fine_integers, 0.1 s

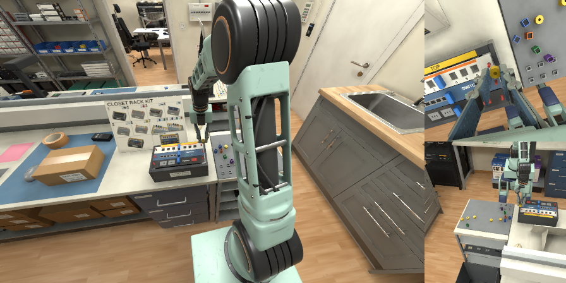R 506 59 163, 0 -1 -100, -14 -99 1, 18. Base. Camera -2 118 676, 67 -14 -72, -21 -98 0
50599,5930,16330,31262,-2253,-49,1848,0,0,0

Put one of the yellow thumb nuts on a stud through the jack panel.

51218,6924,15930,31375,-1848,-29,38,-8,14,-1
